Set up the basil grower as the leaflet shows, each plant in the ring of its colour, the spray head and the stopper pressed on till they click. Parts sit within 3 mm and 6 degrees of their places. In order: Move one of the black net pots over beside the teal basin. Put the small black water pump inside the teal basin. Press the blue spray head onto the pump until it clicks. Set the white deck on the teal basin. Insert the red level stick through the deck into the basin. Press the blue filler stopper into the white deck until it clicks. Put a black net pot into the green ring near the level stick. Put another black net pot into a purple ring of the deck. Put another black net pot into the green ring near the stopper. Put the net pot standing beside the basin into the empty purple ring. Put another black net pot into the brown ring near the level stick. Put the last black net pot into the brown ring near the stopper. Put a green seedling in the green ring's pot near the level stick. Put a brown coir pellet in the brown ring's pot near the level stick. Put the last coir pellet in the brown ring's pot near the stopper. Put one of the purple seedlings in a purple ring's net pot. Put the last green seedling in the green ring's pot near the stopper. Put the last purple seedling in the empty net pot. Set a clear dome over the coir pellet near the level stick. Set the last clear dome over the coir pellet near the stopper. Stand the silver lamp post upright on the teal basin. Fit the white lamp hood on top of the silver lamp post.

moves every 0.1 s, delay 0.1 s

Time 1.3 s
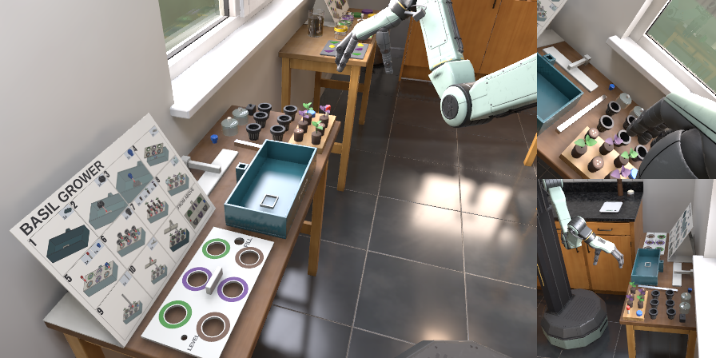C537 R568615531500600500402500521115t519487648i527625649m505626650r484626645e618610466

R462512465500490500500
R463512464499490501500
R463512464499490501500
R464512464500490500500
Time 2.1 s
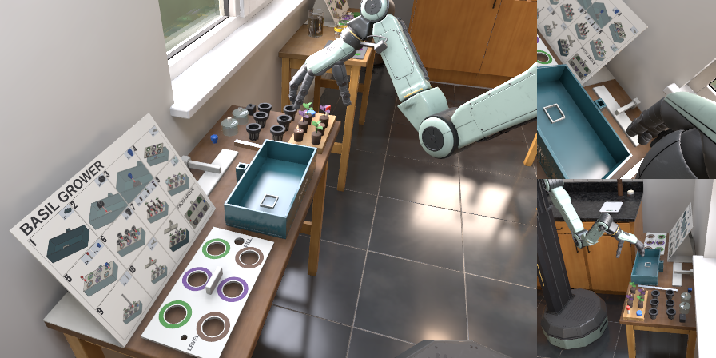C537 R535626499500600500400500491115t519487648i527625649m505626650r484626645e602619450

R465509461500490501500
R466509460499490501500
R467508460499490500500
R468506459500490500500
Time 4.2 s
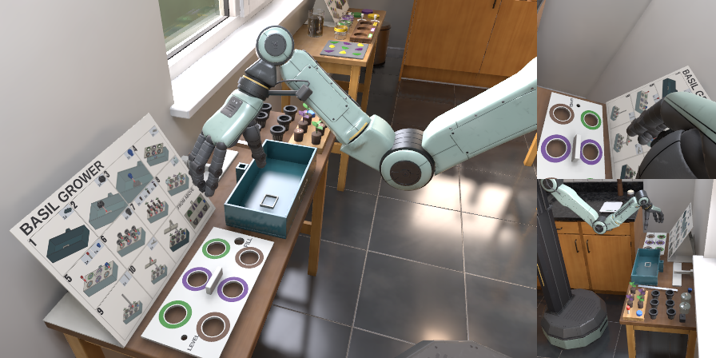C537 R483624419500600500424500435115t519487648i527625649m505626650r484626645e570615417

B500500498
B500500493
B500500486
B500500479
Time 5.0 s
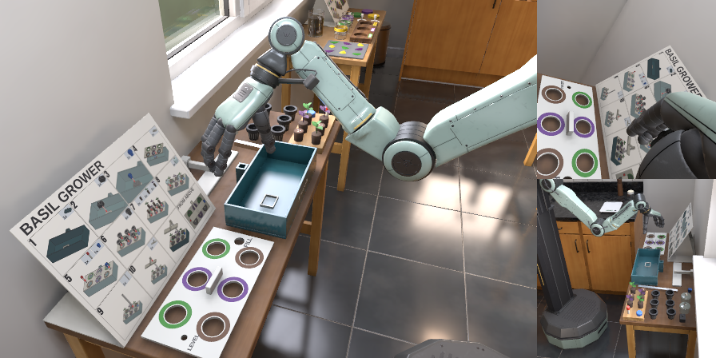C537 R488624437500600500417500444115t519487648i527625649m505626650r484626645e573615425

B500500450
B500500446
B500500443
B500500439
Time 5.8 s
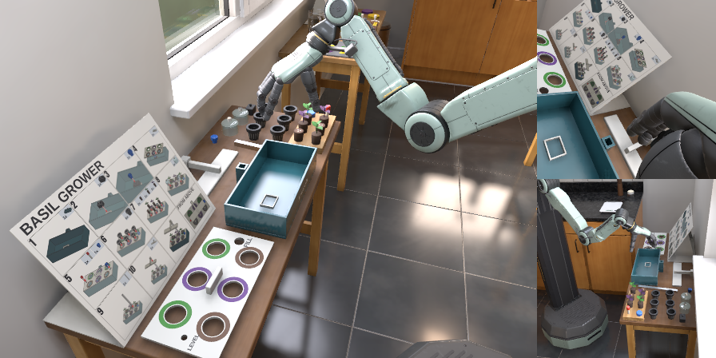C537 R518624492500600500403500476115t519487648i527625649m505626650r484626645e593615450

B500500434
B500500435
B500500437
B500500439
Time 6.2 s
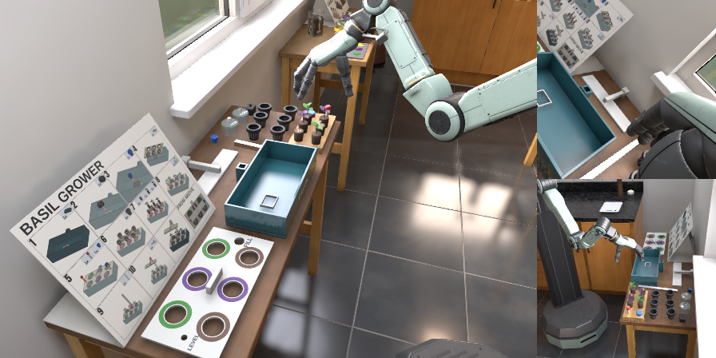C537 R544624517500600500400500497115t519487648i527625649m505626650r484626645e608615461

B500500442
B500500446
R499499499 B500500451
B500500456
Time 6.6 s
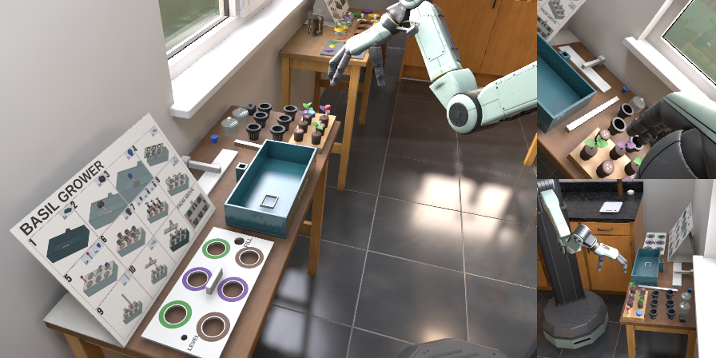C537 R569624534500600500401500514115t519487648i527625649m505626650r484626645e623615468

R499500500 B500500461
B500500467
B500500474
B500500480
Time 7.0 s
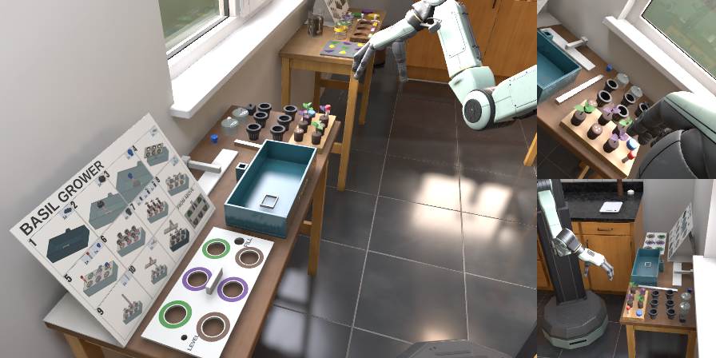C537 R587624543500600500403500526115t519487648i527625649m505626650r484626645e634615471

R499500499 B500500486
R498500499 B500500493
B502500499
B508500501
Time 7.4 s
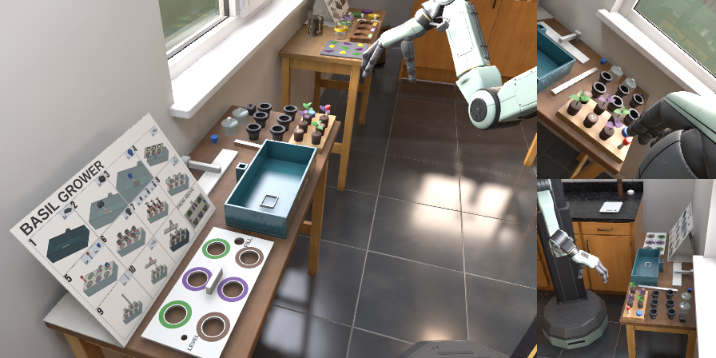C537 R592624545500600500404500529115t519487648i527625649m505626650r484626645e638615472

B515500501
B522500500
B529500500
B536500501
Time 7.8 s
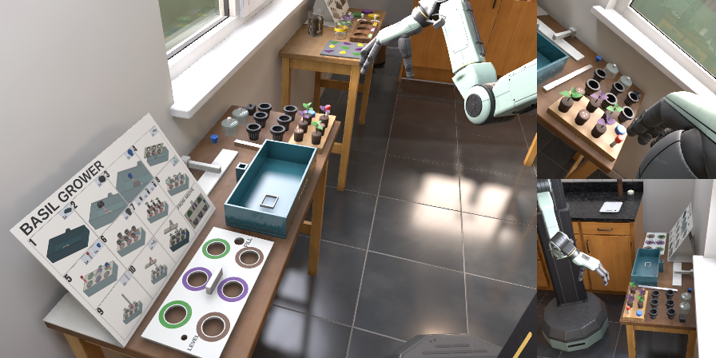C537 R592624551500600501404500529115t519487648i527625649m505626650r484626645e638615478

B542500501
B547500500
B552500500
B556500500
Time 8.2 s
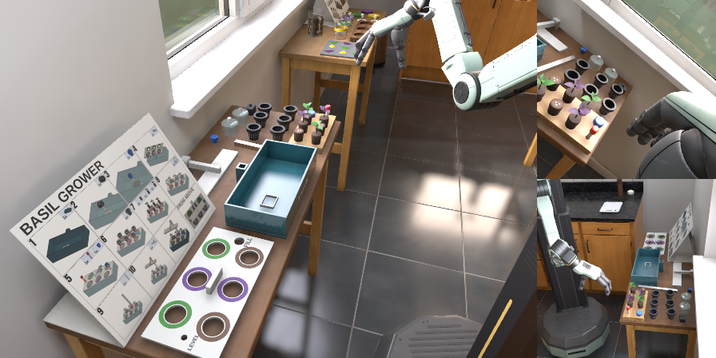C537 R591624572500600501404500529115t519487648i527625649m505626650r484626645e637615496

B558500501
B560500501
B561500500
B561500500
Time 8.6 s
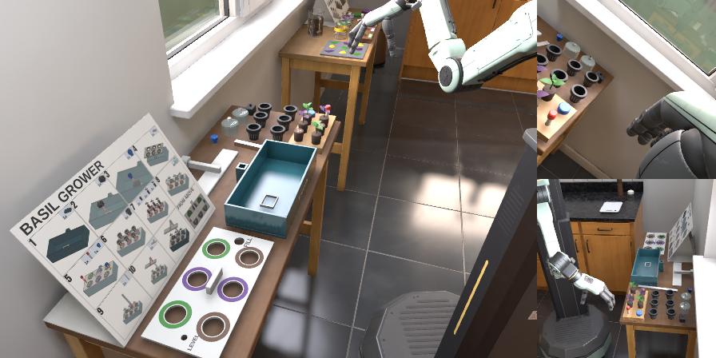C537 R590624599500600500404500529115t519487648i527625649m505626650r484626645e636615522

B561500501
B559500501
B556500500
B553500500
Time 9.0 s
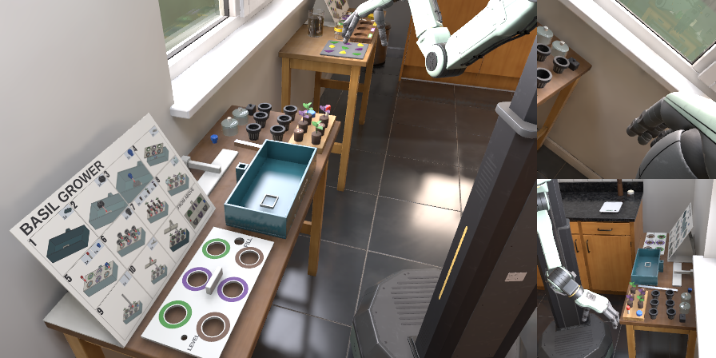C537 R589625626500600500404500529115t519487648i527625649m505626650r484626645e635615549

B548500500
B543500500
B537500500
B531500500
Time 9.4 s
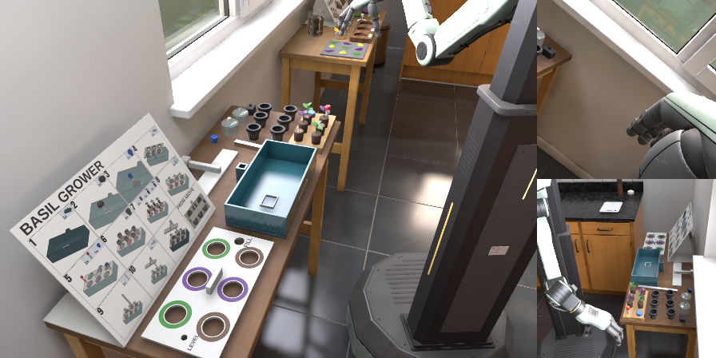C537 R588625647500600500404500529115t519487648i527625649m505626650r484626645e634615571

B524500500
B517500501
B510500501
hold
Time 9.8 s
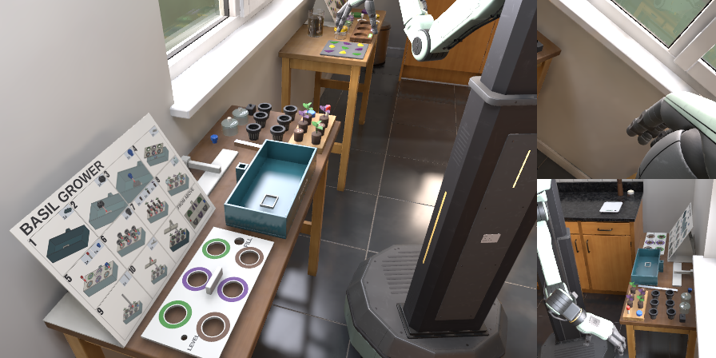C537 R588625656500600500404500529115t519487648i527625649m505626650r484626645e634615582

B500500503
B499500508
B500500514
B500500519
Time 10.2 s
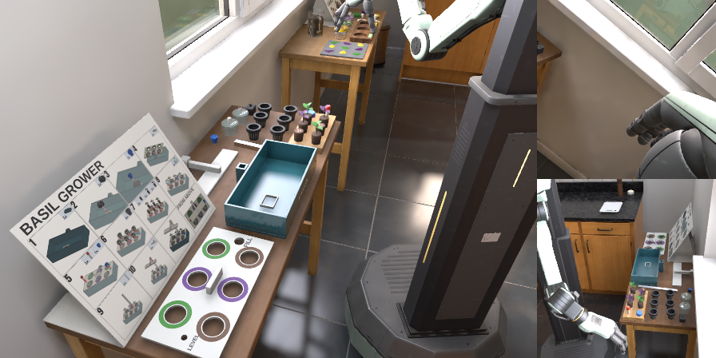C537 R585624655500600500404500527115t519487648i527625649m505626650r484626645e633615583

B500500524
R499500499500499500500 B500500528
B500500533
B500500537
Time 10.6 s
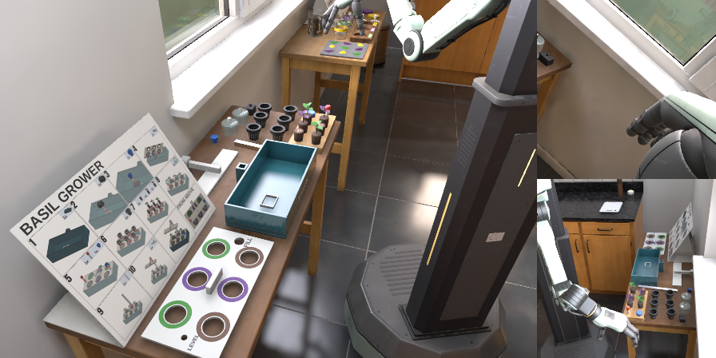C537 R572624650500600500402500518115t519487648i527625649m505626650r484626645e626615582

B500500541
B500500545
B500500549
B500500552
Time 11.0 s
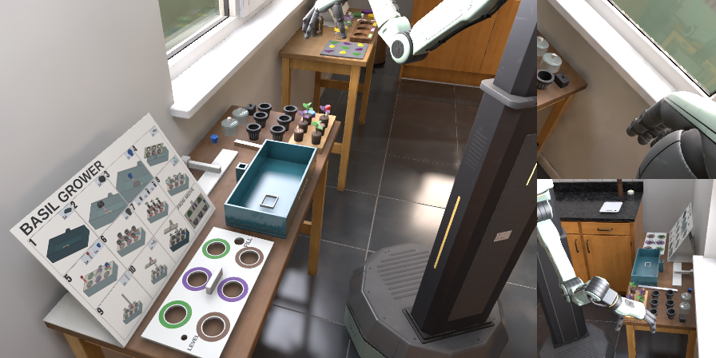C537 R552624638500600500400500505115t519487648i527625649m505626650r484626645e615615578

B500500555
B500500559
R499499499 B500500561
B500500563
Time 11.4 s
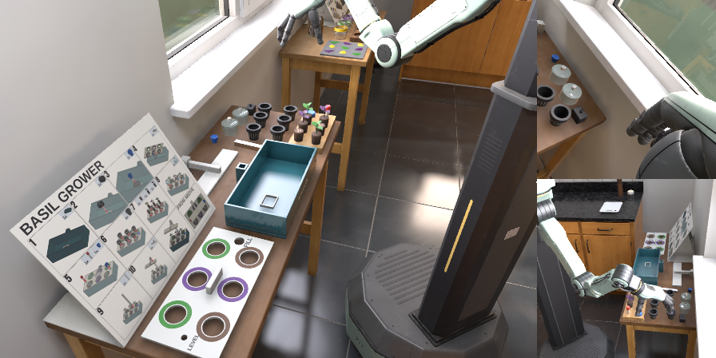C537 R528624618500600500401500487115t519487648i527625649m505626650r484626645e601615571

B500500564
B500500566
B500500567
B500500568
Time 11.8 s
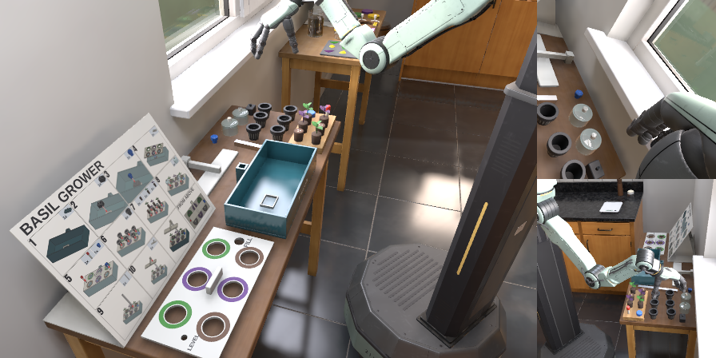C537 R508624595500600500405500470115t519487648i527625649m505626650r484626645e587615559

R500500500 B500500569
B500500569
B500500569
B500500568
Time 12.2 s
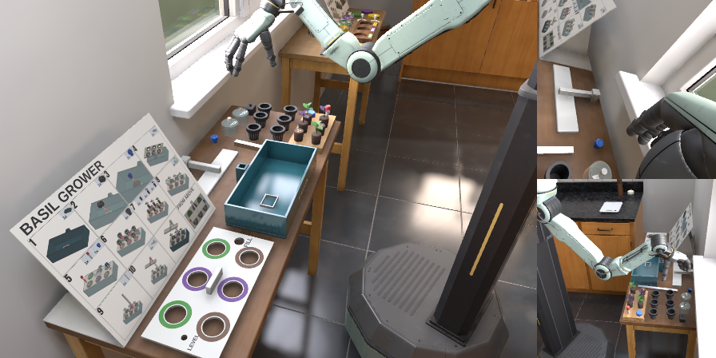C537 R488624558500600500415500448115t519487648i527625649m505626650r484626645e574615544

B500500567
B500500566
B500500564
B500500561
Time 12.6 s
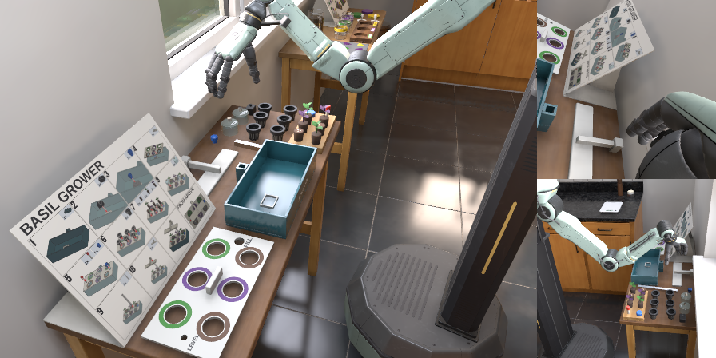C537 R478624522500600500427500431115t519487648i527625649m505626650r484626645e565615527

B500500559
B500500556
B500500554
R500500501 B500500550
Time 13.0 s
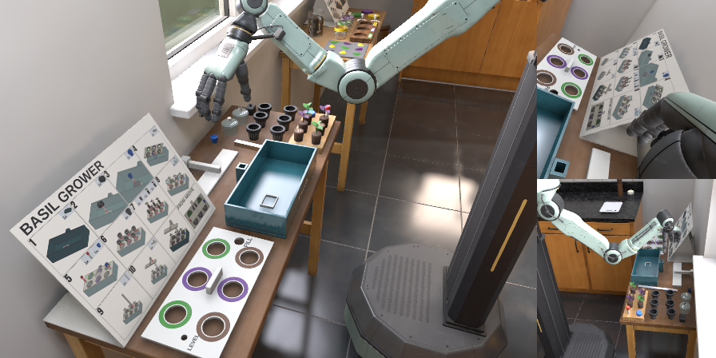C537 R476624491500600500441500419115t519487648i527625649m505626650r484626645e561615511

B500500546
B500500543
B500500539
B500500534
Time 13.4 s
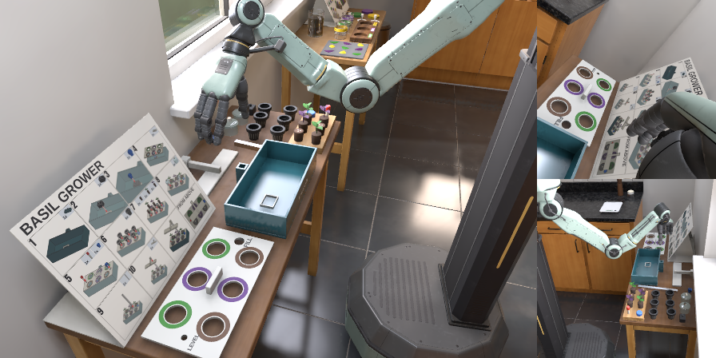C537 R478624466500600500453500412115t519487648i527625649m505626650r484626645e559615498

B500500530
R500500501 B500500525
B500500521
B500500516
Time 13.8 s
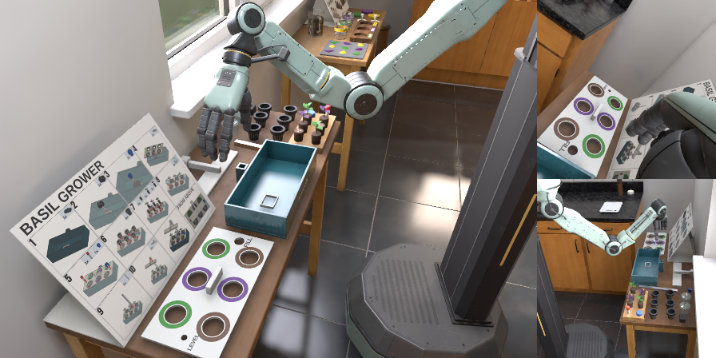C537 R481624451500600500461500408115t519487648i527625649m505626650r484626645e559615489

R500500501 B500500511
B500500505
hold
hold
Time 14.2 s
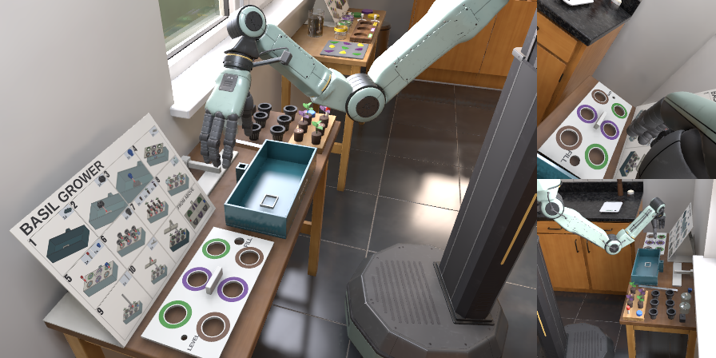C537 R482624447500600500464500407115t519487648i527625649m505626650r484626645e559615486

hold
Ri501500500r500492501
Ri502500500m501500500r500462497
Ri503500500m502500500r502428468
Rm503500500r502436444
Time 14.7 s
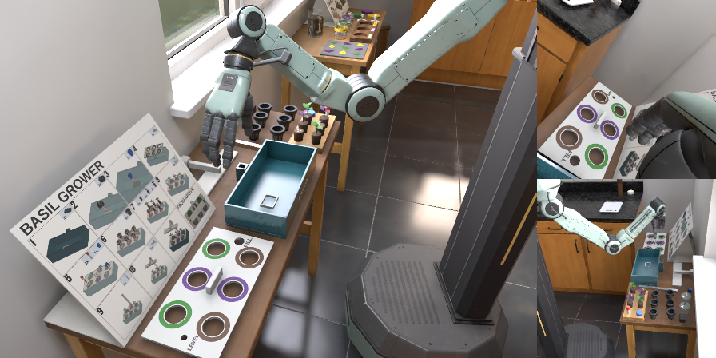C537 R482624447500600500464500407115t519487648i528625649m505626650r484613646e559615486

Rr504465441
Rr502492465
hold
Rr500500496
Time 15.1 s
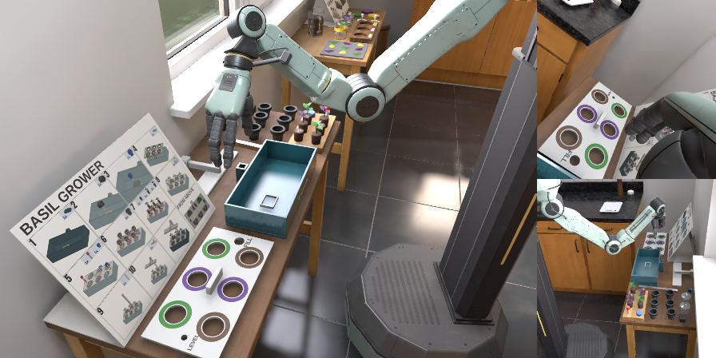C537 R482624447500600500463500407115t519487647i530625649m508626650r487549584e559615486

R501498504500501500500t500503501i500494501m500497500
R502496514500502500500t500506501i500491501m500493500
R503496525500504500500t500509501i500489500m500490500
R504500538500507500500t500510500i500490500m500489500
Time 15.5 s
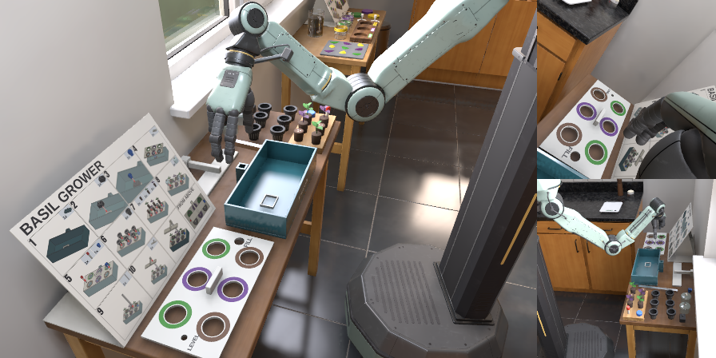C537 R483623451499600500461500408108t520492649i530617650m508621650r487549580e560616488

R505505547500508500500t500511500i500490500m500489500
R505508551500508499500t500511500i500490500m500489500
R505510551500508499500t500511500i500489500m500490500
R505511551500509500500t500511500i500490500m500490500
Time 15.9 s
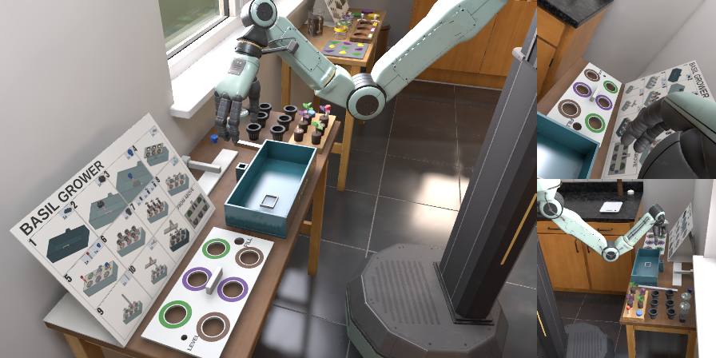C537 R485626472500600500450499413081t520505649i530604650m508607650r487549580e564620497

R506512551501509500500t500509500i500496500m500495500
R506512550501508500500t500503500i500497500m500495500
R506512551501508499500t500503500m500496500
R505512551501509499500t500507499i500495499m500495499r500500499
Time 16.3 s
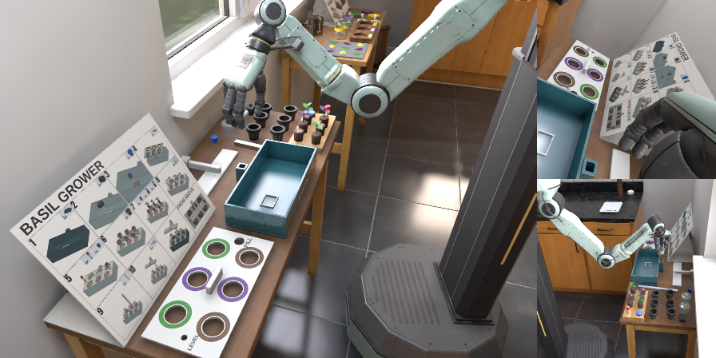C537 R487630492499600500440499420065t520514649i530597650m508600650r487549580e570624507

R505513550500509500500t500499500i501499500m500499500r500499500
R505513550500509500500t500502500i500499500m500499500r500499500
R506513550501508500500t500498500i500502500m500501500r500500501
R506513550501508500500i500501500
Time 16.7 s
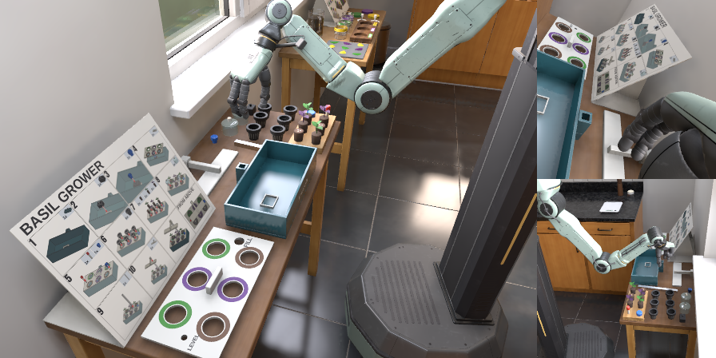C537 R490637518500600499429499430060t520516649i531595650m508596650r487548580e575626516

R505513550501509500500
R505514550501509500500
R505514550501508500500
R506514550501508500500
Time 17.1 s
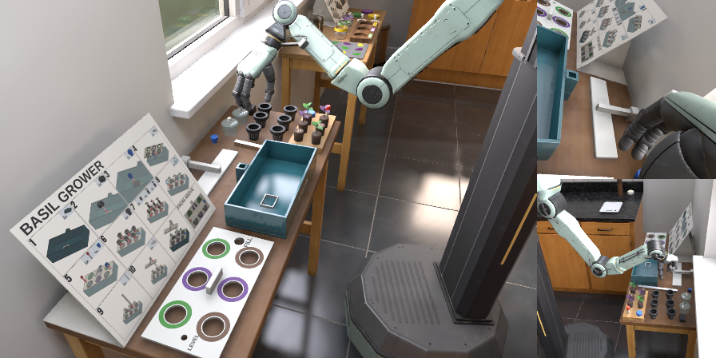C537 R492642538500600499421499439061t520516648i531596650m508597649r487548580e579626524

R505514550501509500500
R505515549501509500500
R505516549501509500500
R505517549501509500500
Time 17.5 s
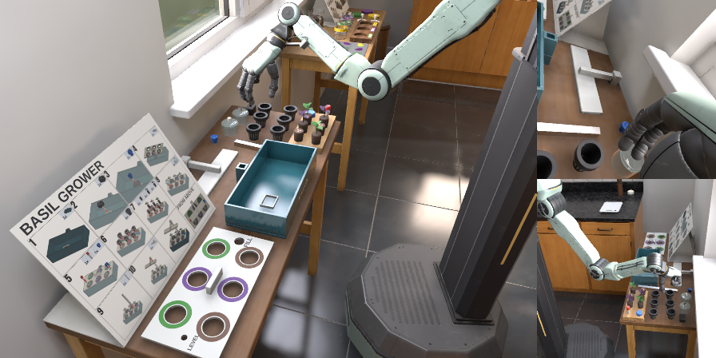C537 R495650563500600499413500451061t520516648i531596650m508597649r487548580e582624532

R505518545501508500500
R505518539501507500500
R503517529501506501500
R501515515501504501500
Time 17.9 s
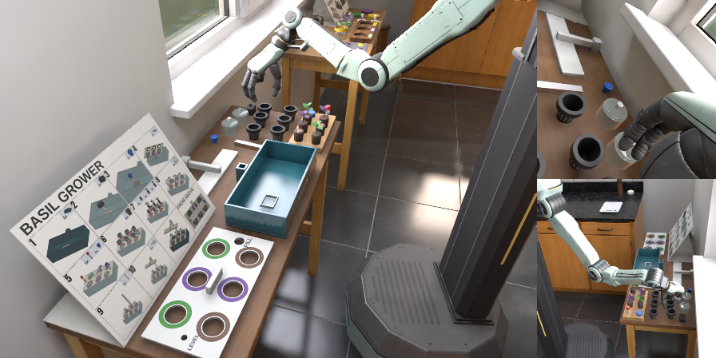C537 R497658582500600499408500462061t520516648i531596650m508597649r487548580e583621540

R501512505
hold
hold
hold
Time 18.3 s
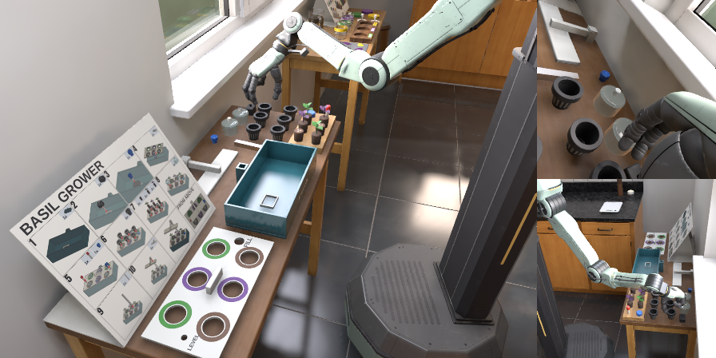C537 R498662585500600500407500464061t520516648i531596650m508597649r487548580e584621541

hold
R499500500
R499501500
R500509499
R501518499
